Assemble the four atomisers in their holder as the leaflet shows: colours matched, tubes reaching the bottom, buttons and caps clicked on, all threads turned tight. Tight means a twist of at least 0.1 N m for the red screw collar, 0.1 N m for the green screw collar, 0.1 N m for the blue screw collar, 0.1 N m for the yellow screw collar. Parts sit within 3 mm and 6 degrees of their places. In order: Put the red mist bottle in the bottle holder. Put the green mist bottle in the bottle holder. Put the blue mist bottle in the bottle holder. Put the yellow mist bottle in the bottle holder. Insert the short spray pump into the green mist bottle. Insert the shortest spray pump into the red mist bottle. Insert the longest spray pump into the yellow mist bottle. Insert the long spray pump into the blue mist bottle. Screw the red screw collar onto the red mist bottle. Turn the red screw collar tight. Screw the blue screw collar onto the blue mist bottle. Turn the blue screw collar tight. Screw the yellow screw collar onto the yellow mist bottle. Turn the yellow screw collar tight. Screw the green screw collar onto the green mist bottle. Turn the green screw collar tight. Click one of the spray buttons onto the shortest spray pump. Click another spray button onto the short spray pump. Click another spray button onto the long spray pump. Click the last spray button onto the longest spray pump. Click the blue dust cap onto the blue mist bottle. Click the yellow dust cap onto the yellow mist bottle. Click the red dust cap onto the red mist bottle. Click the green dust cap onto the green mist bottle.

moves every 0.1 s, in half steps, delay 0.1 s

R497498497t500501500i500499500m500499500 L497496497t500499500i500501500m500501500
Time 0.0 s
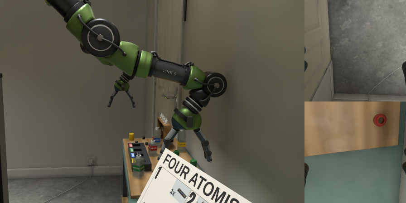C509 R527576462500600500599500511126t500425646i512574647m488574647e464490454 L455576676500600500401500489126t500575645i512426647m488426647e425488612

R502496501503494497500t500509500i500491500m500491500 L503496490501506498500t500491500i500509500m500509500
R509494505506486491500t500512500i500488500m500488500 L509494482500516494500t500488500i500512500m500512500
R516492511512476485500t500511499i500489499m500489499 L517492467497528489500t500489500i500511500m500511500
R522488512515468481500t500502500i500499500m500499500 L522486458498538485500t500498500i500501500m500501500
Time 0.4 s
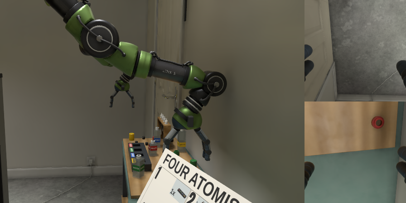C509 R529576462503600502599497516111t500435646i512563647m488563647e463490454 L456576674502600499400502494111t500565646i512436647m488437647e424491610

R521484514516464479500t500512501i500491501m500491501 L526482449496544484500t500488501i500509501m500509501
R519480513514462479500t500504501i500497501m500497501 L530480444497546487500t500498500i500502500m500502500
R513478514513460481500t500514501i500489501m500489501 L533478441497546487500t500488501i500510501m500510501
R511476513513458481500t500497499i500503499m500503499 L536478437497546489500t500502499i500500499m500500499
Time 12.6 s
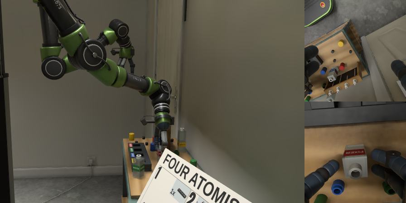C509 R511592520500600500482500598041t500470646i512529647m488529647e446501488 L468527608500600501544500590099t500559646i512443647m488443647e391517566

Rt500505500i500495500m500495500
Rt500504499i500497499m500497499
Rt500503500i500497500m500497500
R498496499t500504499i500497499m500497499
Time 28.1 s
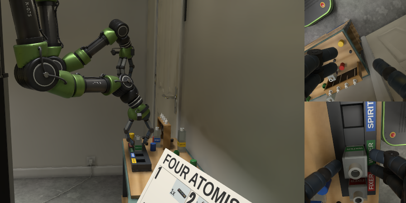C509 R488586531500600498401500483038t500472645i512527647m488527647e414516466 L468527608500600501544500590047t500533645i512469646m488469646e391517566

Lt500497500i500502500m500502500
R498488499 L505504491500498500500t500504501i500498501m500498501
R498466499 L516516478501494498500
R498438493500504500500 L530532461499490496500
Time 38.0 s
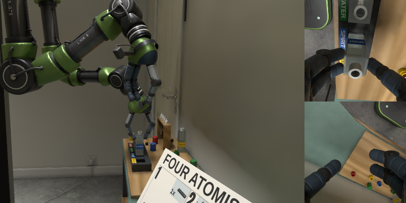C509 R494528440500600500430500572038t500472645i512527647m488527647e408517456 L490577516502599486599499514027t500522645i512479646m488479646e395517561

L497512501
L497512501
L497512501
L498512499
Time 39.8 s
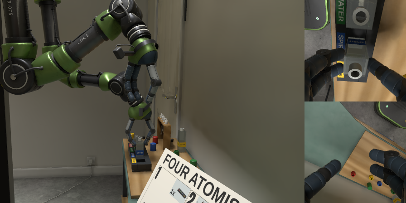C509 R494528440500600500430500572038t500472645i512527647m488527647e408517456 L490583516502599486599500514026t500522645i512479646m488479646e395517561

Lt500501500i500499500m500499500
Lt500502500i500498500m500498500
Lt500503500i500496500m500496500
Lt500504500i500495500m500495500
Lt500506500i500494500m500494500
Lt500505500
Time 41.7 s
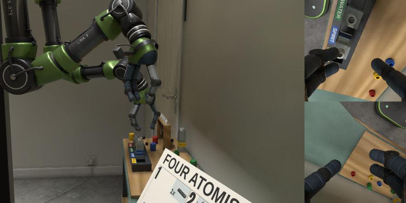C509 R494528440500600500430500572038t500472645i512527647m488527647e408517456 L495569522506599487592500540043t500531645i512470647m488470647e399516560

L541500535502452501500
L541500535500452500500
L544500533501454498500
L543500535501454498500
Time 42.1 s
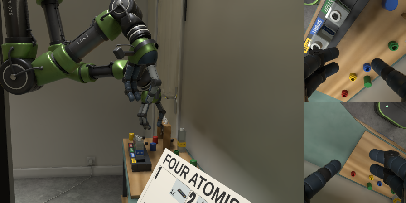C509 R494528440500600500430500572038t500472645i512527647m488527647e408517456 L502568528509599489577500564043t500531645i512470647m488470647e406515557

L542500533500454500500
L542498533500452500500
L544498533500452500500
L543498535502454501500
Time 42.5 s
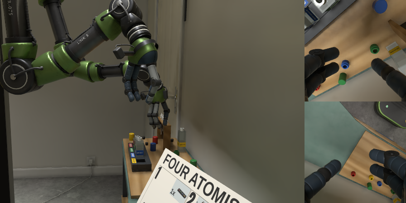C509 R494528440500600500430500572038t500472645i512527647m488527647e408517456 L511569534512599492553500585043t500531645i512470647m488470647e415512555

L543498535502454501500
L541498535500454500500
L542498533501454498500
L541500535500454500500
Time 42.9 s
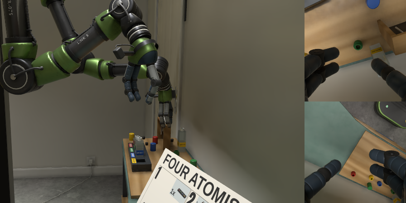C509 R494528440500600500430500572038t500472645i512527647m488527647e408517456 L519569540513599496527500596043t500531645i512470647m488470647e425508553

L543500535500454500500
L544498533500454500500
L542498533500458500500
L536498531502466501500
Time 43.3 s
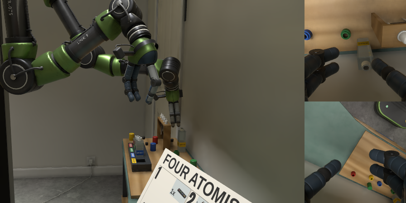C509 R494528440500600500430500572038t500472645i512527647m488527647e408517456 L527569546514599500500500600043t500531645i512470647m488470647e436502551

L524498523502478501500
hold
hold
hold
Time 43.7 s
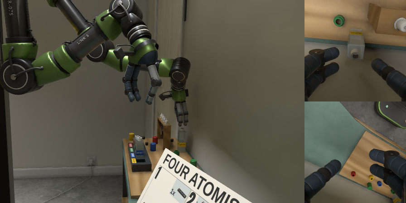C509 R494528440500600500430500572038t500472645i512527647m488527647e408517456 L532569550513599503484499599043t500531645i512470647m488470647e445496551

hold
hold
L500510500499498497500
L504522501
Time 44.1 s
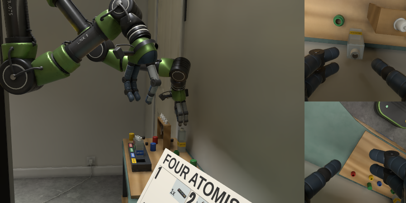C509 R494528440500600500430500572038t500472645i512527647m488527647e408517456 L532569550513599503484499599043t500531645i512470647m488470647e445496551

L504534501
L504540501
L501540503
L503538503
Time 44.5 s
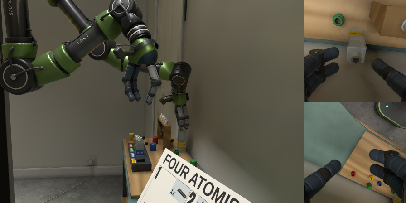C509 R494528440500600500430500572038t500472645i512527647m488527647e408517456 L533573550514599503483500599043t500531645i512470647m488470647e448494551

L503530503
L501524503
L499514502
L497506501
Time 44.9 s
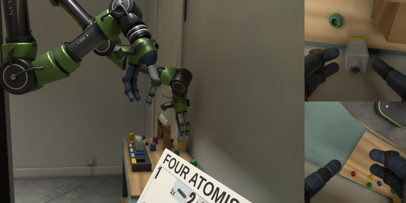C509 R494528440500600500430500572038t500472645i512527647m488527647e408517456 L534580550514599503483500599043t500531645i512470647m488470647e452490550

hold
hold
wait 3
L495496503
hold
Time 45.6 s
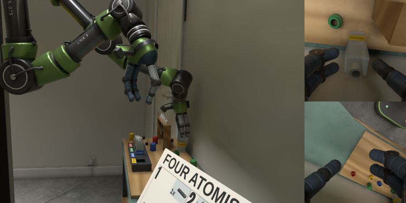C509 R494528440500600500430500572038t500472645i512527647m488527647e408517456 L534581550514599502483500599043t500531645i512470647m488470647e453489550

hold
hold
hold
Lt500495500i500505500m500505500
hold
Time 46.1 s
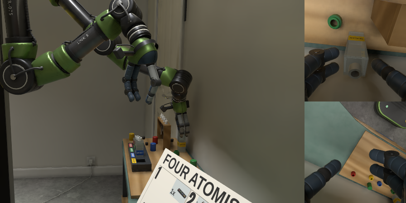C509 R494528440500600500430500572038t500472645i512527647m488527647e408517456 L534581551514599502483500599043t500531645i512470647m488470647e452489550

Lt500495500i500505500m500505500
Lt500495500i500505500m500505500
Lt500498500i500501500m500502500
Lt500494498i500505499m500505499
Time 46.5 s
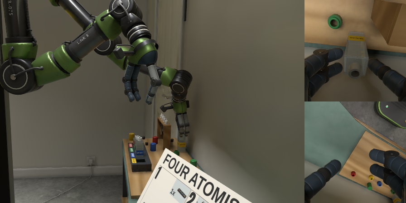C509 R494528440500600500430500572038t500472645i512527647m488527647e408517456 L534581551514599502483500599031t500525645i512476647m488476647e452489550

Lt500498500i500501500m500501500
Lt500495499i500504499m500504499
Lt500491497i500507498m500508498
Lt500490497i500508498
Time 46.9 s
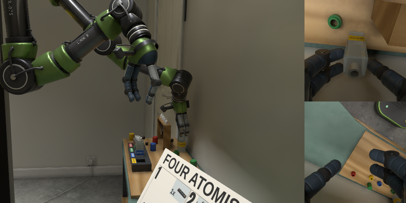C509 R494528440500600500430500572038t500472645i512527647m488527647e408517456 L534581551514599502483500599028t500523645i512477646m488478647e452489550

L494488498500504500500t500492497
L492466493500514500500t500493498i500507498
L485452480500526500500i500506498m500507498
L478450463500536500500t500494498m500506498
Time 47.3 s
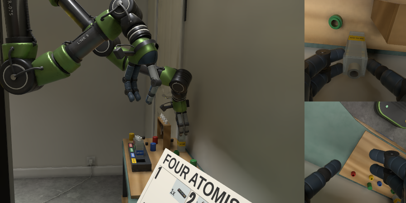C509 R494528440500600500430500572038t500472645i512527647m488527647e408517456 L534579550514599502486500599025t500521645i512478646m488479646e450492550

L476460446500544500500i500505499
L476472433500546500500t500494499
L477482427500548500500
L478488425500548500500
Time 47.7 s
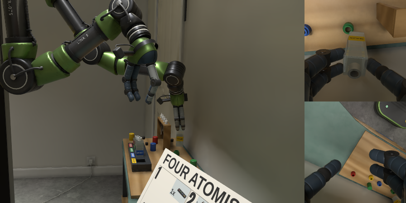C509 R494528440500600500430500572038t500472645i512527647m488527647e408517456 L531572542514599499509500600026t500522645i512478646m488479646e440500549

L476490425500548500500
L476488425498548499500t500495498i500504499m500504499
L474486426498548499500
L471486427499548497500t500496499i500503499m500503499
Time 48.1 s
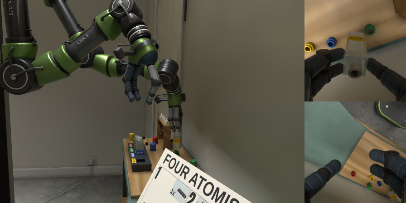C509 R494528440500600500430500572038t500472645i512527647m488527647e408517456 L527570528513599495537500593026t500522645i512478646m488479646e433503547

L461486433501548498500
L450486441500546500500t500495499i500504499m500504499
L440488453500546500500
L433488461500548500500m500505499
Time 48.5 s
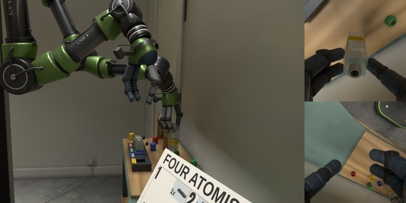C509 R494528440500600500430500572038t500472645i512527647m488527647e408517456 L522568517512599492559499580026t500522645i512478646m488478646e426506546

L428488468498548499500
L426488469498548499500
L424488469500548500500
L425488467500548500500m500504499
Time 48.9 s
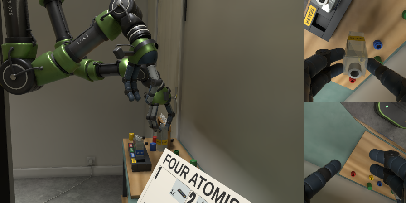C509 R494528440500600500430500572038t500472645i512527647m488527647e408517456 L509566510509599489582499558026t500522645i512478646m488479646e415511549

L426494467500548500500t500496499
L430502469500548500500i500503499
L440518476499542502500m500503499
L459534484499536502500
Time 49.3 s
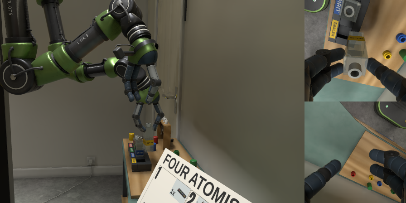C509 R494528440500600500430500572038t500472645i512527647m488527647e408517456 L497565504505599487595499532026t500522645i512478646m488479646e405514553

L477538493498526499500
L490526499498514499500m500504499
Li500504499
hold
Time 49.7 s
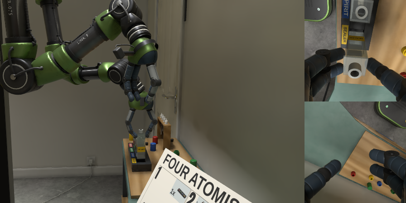C509 R494528440500600500430500572038t500472645i512527647m488527647e408517456 L492570501503599487599499516026t500522645i512478646m488478646e402515555

hold
hold
L500500500
L502504501499500502500
L502508501
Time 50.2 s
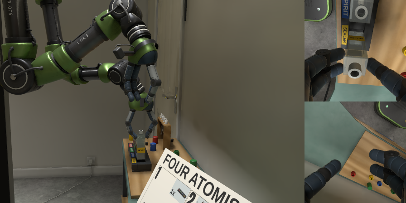C509 R494528440500600500430500572038t500472645i512527647m488527647e408517456 L492571501503599486599499515026t500522645i512478646m488478646e401515555

L500510500499502502500
L499512502
L497512501
L497512501
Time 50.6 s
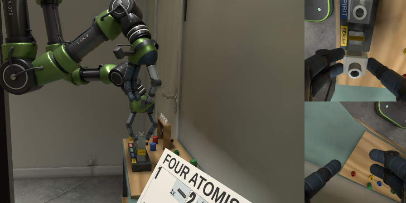C509 R494528440500600500430500572038t500472645i512527647m488527647e408517456 L492573501501599486599501514026t500522645i512478646m488478646e402515555

L497512501
L497512501
L497512501
L497514501
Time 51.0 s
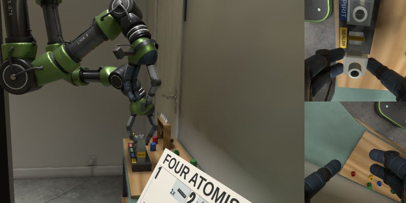C509 R494528440500600500430500572038t500472645i512527647m488527647e408517456 L492576501501599486599501514026t500522645i512478646m488478646e402515555

L497514501
L497512501
L497512501
L497512501
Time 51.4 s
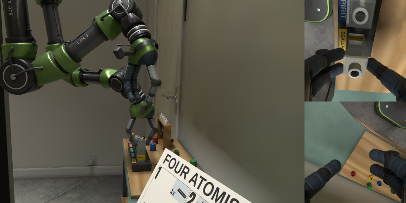C509 R494528440500600500430500572038t500472645i512527647m488527647e408517456 L492578501501599486599501514026t500522645i512478646m488478646e403515555

hold
hold
hold
L497498501
hold
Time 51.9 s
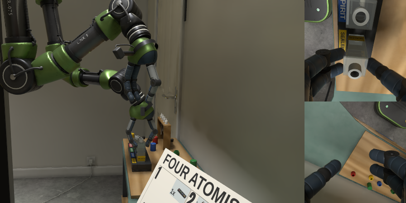C509 R494528440500600500430500572038t500472645i512527647m488527647e408517456 L492579501502599485599500514026t500522645i512478646m488478646e403515555

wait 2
Lt500497499i500502499m500502499
Lt500499500i500501500m500501500
Lt500501500i500499500m500499500
Lt500503500i500497500m500497500
Lt500504500i500496500m500496500
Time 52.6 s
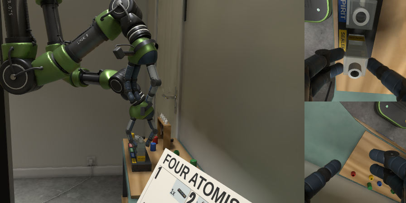C509 R494528440500600500430500572038t500472645i512527647m488527647e408517456 L492579501501599486599501514028t500523645i512477646m488477647e403515555

Lt500504500i500496500m500496500
Lt500503500
Lt500502500
L499492502m500499500
L499476504t500501500
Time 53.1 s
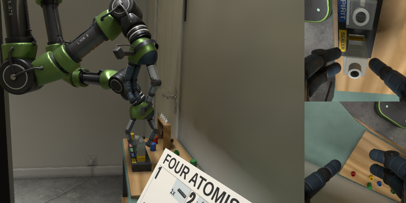C509 R494528440500600500430500572038t500472645i512527647m488527647e408517456 L492579501501599486599501514037t500528645i512473646m488473647e403515555

L499454510500496500500
L501432521502490501500
L509424537504482501500
L522436560506472502500
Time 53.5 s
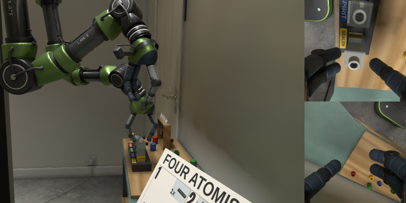C509 R494528440500600500430500572038t500472645i512527647m488527647e408517456 L492573503502599486599501516038t500528645i512473646m488473647e402515556

L533456580505462504500
L540474595507458504500
L545486601507456504500
L546490603507456504500
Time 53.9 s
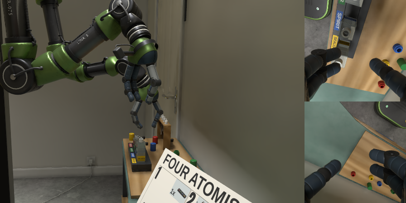C509 R494528440500600500430500572038t500472645i512527647m488527647e408517456 L498564515502599489594502535038t500528645i512473646m488473647e404515556

L546492603508456502500
L547492602508456502500
L545492601508456502500
L545492601507456504500
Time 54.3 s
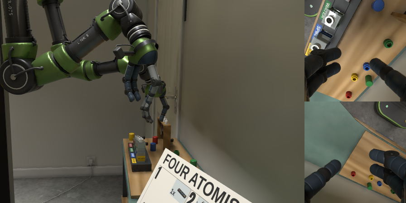C509 R494528440500600500430500572038t500472645i512527647m488527647e408517456 L506563533502600493581502558038t500528645i512473646m488473647e409514557

L545492601507458504500
L542492596508460502500
L539494586508464502500
L531494571506472502500
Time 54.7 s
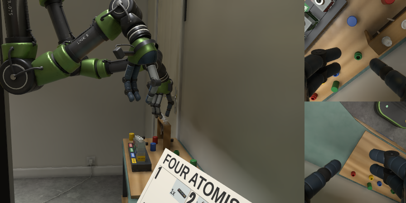C509 R494528440500600500430500572038t500472645i512527647m488527647e408517456 L514562550501600497564502577038t500528645i512473646m488473647e418512558

L521496551504480501500
L512496529
hold
hold
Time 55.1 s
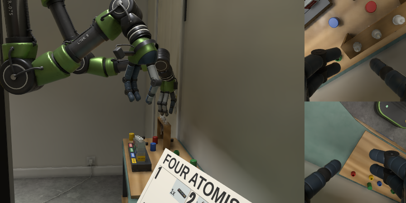C509 R494528440500600500430500572038t500472645i512527647m488527647e408517456 L519561560500600500552500585038t500528645i512473646m488473647e424510559

hold
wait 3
L500500500
hold
hold
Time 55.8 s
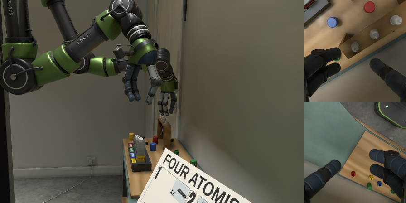C509 R494528440500600500430500572038t500472645i512527647m488527647e408517456 L519561560500600500552500585038t500528645i512473646m488473647e424509559

hold
L498512499t500493500i500506500m500507500
L496526499t500499500i500501500m500501500
L496538499t500498500i500502500m500502500
L496542501t500495500i500505500m500505500
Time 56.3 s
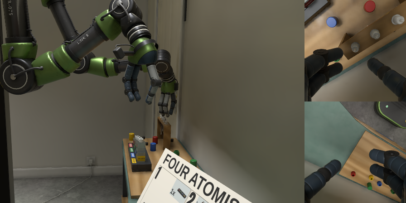C509 R494528440500600500430500572038t500472645i512527647m488527647e408517456 L519562560500600500552500585033t500525645i512475646m488476647e424509559

L497536501t500495500i500505500m500505500
L497530501t500495500i500505500m500505500
L498518499t500499500i500501500m500501500
Lt500498500i500501500m500502500
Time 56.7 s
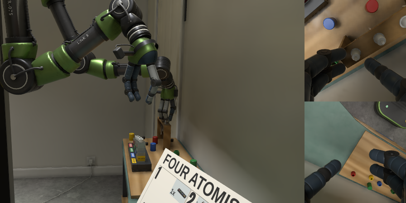C509 R494528440500600500430500572038t500472645i512527647m488527647e408517456 L519570560500600500552500585023t500521645i512480646m488480647e424509559

Lt500498500i500503500m500502500
Li500501500
Li500502500
Lt500498500m500502500
Lt500495500i500505500m500505500
hold
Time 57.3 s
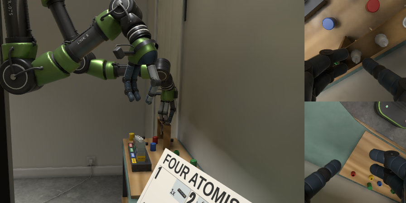C509 R494528440500600500430500572038t500472645i512527647m488527647e408517456 L519571560500600500552500585018t500518645i512483646m488483647e424509559

Lt500495500i500505500m500505500
Lt500499500i500501500m500501500
Lt500498499i500501499m500502499
Li500501500m500501500
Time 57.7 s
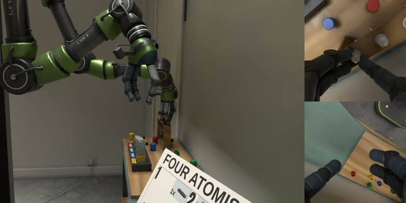C509 R494528440500600500430500572038t500472645i512527647m488527647e408517456 L519571560500600500552500585008t500513645i512487647m488488647e424509559

Lt500498500i500502500m500502500
hold
L497486501t500499500
L497466501t500498499i500502499
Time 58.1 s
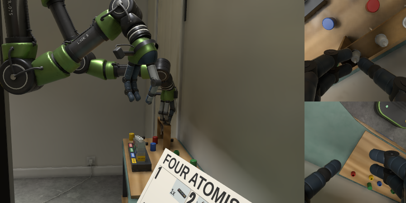C509 R494528440500600500430500572038t500472645i512527647m488527647e408517456 L519571560500600500552500585006t500512645i512487647m488489646e424509559

L497436501
L498408499
L485396487
L464398467500498500500t500499500
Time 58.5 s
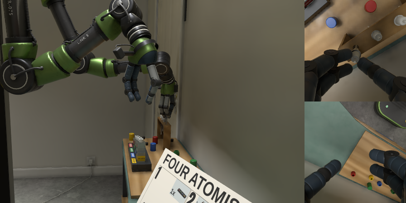C509 R494528440500600500430500572038t500472645i512527647m488527647e408517456 L519562560500600500552500585005t500511645i512487646m488490646e424509559

L439424442500496500500i500503499
L418460423502494501500
L403490409501492503500
L399508404499492502500
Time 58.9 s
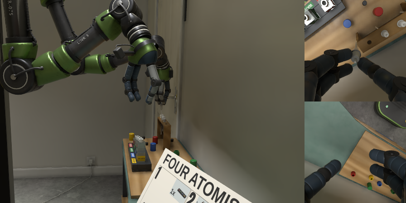C509 R494528440500600500430500572038t500472645i512527647m488527647e408517456 L511548552501600500551499586005t500511645i512488646m488490646e419511557

L404518408499492502500
L414530417
L431540435499494502500
L455550458
